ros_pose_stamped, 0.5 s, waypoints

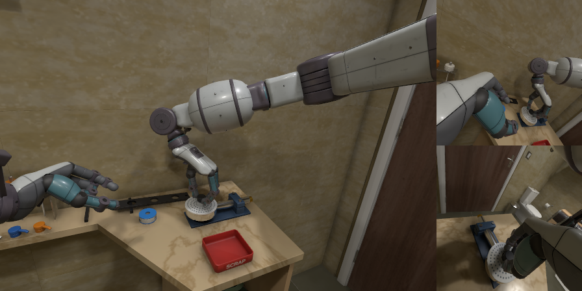R 624 -172 87, 0 -1 -100, -90 -43 0, 21, tips 21 38 153, 34 79 155, 9 80 154. L 577 93 194, -14 -86 -49, -98 18 -4, 29, tips 21 -24 153, 22 -92 154, 8 -54 93. Base. Camera 98 157 476, 76 -56 -33, -57 -82 6
right_pose: {position: {x: 0.6242, y: -0.1724, z: 0.0872}, orientation: {x: 0.847, y: -0.532, z: 0.002, w: 0.003}}
right_gripper: {position: 0.0211}
right_thumb: {thumb_x: 0.0213, thumb_y: 0.0378, thumb_z: 0.1530}
right_index: {index_x: 0.0338, index_y: 0.0788, index_z: 0.1548}
right_middle: {middle_x: 0.0088, middle_y: 0.0798, middle_z: 0.1545}
left_pose: {position: {x: 0.5773, y: 0.0928, z: 0.1943}, orientation: {x: 0.545, y: -0.671, z: 0.336, w: 0.374}}
left_gripper: {position: 0.0289}
left_thumb: {thumb_x: 0.0209, thumb_y: -0.0239, thumb_z: 0.1532}
left_index: {index_x: 0.0217, index_y: -0.0924, index_z: 0.1544}
left_middle: {middle_x: 0.0082, middle_y: -0.0540, middle_z: 0.0928}
base: {forward: 0.0000, left: 0.0000, turn_left: 0.000}

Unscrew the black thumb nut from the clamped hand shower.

right_pose: {position: {x: 0.6233, y: -0.1740, z: 0.0878}, orientation: {x: 0.616, y: -0.787, z: -0.001, w: 0.001}}
right_gripper: {position: 0.0322}
right_thumb: {thumb_x: 0.0219, thumb_y: 0.0315, thumb_z: 0.1529}
right_index: {index_x: 0.0339, index_y: 0.0851, index_z: 0.1548}
right_middle: {middle_x: 0.0089, middle_y: 0.0844, middle_z: 0.1545}
left_pose: {position: {x: 0.5772, y: 0.0927, z: 0.1939}, orientation: {x: 0.545, y: -0.671, z: 0.336, w: 0.375}}
left_gripper: {position: 0.0291}
left_thumb: {thumb_x: 0.0207, thumb_y: -0.0234, thumb_z: 0.1531}
left_index: {index_x: 0.0218, index_y: -0.0917, index_z: 0.1549}
left_middle: {middle_x: 0.0081, middle_y: -0.0545, middle_z: 0.0936}
base: {forward: 0.0007, left: -0.0005, turn_left: 0.000}
